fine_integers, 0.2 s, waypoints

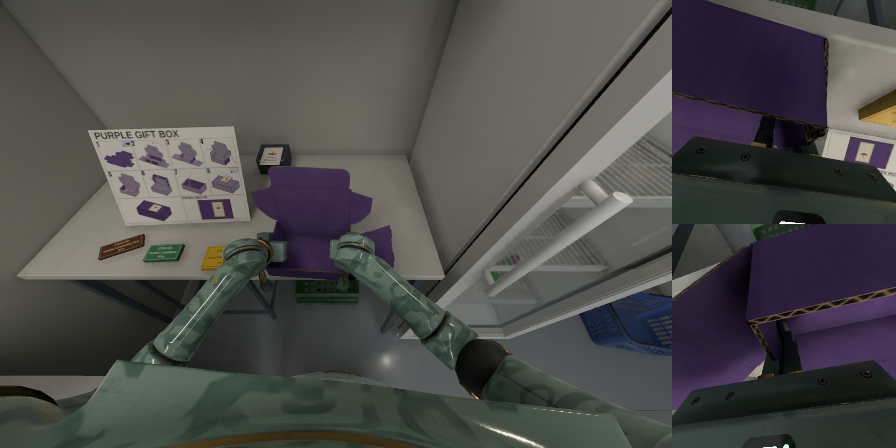R 478 -3 896, 60 3 -80, -4 100 1, 2. L 463 216 902, 67 0 -74, -2 100 -2, 22. Base. Head 5 52. Camera 111 6 1467, 62 6 -78, 9 -100 0
47841,-348,89553,-409,24953,321,247,46341,21612,90166,-319,24057,-115,2209,0,0,0,893,9008

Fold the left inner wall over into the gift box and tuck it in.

47878,-540,89112,-329,25025,278,406,46306,21967,90005,-372,24068,86,1286,-3,-1,-3,913,9011
